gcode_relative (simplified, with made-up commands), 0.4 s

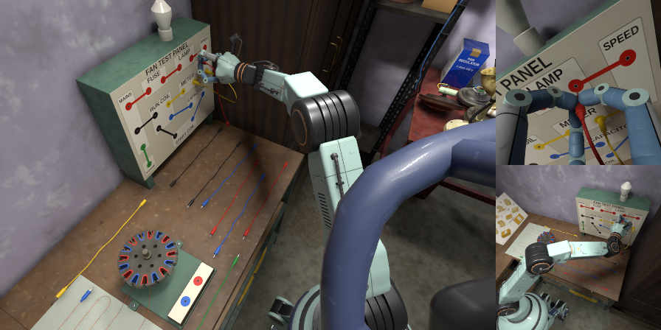R 645 -441 365, 99 -5 -9, -11 -50 -86, 5, tips 0 -10 130, 10 3 134, -11 4 133. Base. Camera 140 236 852, 26 -58 -77, -88 -46 5

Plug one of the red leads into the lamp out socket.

G91 G1 X2.2 Y-0.4 Z-0.2 A-0.3 B0.9 C0.0 S0.0
